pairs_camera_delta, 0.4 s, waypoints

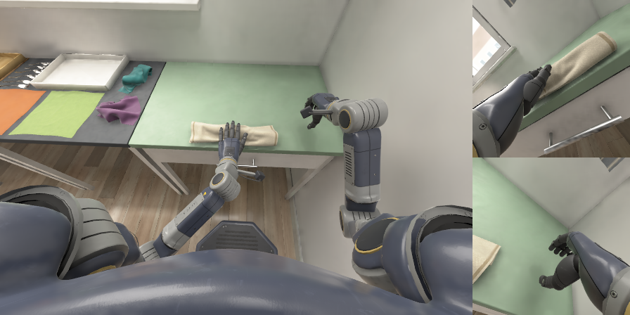R 267 -149 576, 1 25 97, 5 -97 25, 60, tips 15 9 124, 21 84 125, 4 84 125, -12 84 122, -27 87 109. L -6 -33 651, 3 -1 100, -4 100 1, 30, tips 55 -104 74, 27 -144 97, 4 -154 102, -17 -145 98, -40 -123 85. Base. Head 3 60. Camera 1335, 0 -49 -87

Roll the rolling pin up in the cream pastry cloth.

R: position x=+0 y=+0 z=+0 grip=-1 thumb thumb_x=+0 thumb_y=+0 thumb_z=+0 index index_x=+0 index_y=+0 index_z=+0 middle middle_x=+0 middle_y=+0 middle_z=+0 ring ring_x=+0 ring_y=+0 ring_z=+0 little little_x=+0 little_y=+0 little_z=+0 | L: position x=+0 y=+3 z=+6 grip=+1 index index_x=+0 index_y=+0 index_z=+0 middle middle_x=+0 middle_y=+0 middle_z=+0 ring ring_x=+0 ring_y=+0 ring_z=+0 little little_x=+0 little_y=-1 little_z=+0 | base forward=+0 left=+0 turn_left=+0.0
